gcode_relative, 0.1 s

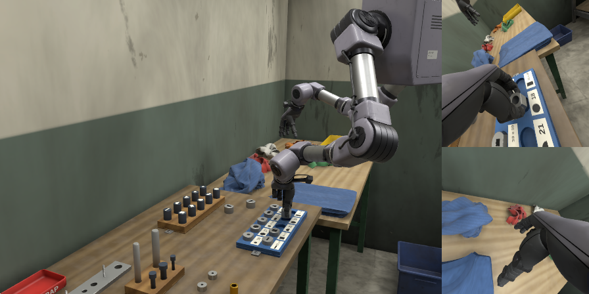R 623 -92 207, -13 -1 -99, 97 -19 -12, 96, tips 15 -12 123, 26 105 124, 5 106 125, -16 106 122, -40 102 103. L 217 281 54, 0 0 -100, -72 70 0, 28, tips 15 -24 124, 22 -68 125, 5 -68 125, -12 -42 56, -28 -40 51. Base. Camera -702 1149 585, 82 -53 -24, -54 -84 0

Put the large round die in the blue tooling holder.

T2 G91 G1 X-0.2 Y0.4 Z-3.5 A0.2 B0.1 C0.2 S13.8
